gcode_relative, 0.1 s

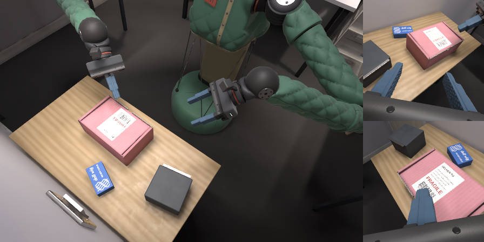R 776 -36 166, 39 68 -62, 87 -49 1, 0. L 704 224 220, 55 -61 -57, -74 -67 0, 70. Base. Camera 1054 368 788, -45 -23 -86, -57 82 8

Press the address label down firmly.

T1 G91 G1 X-11.2 Y-20.5 Z7.0 A0.4 B0.1 C-1.9 S40.0
T2 G91 G1 X-0.1 Y-0.4 Z0.2
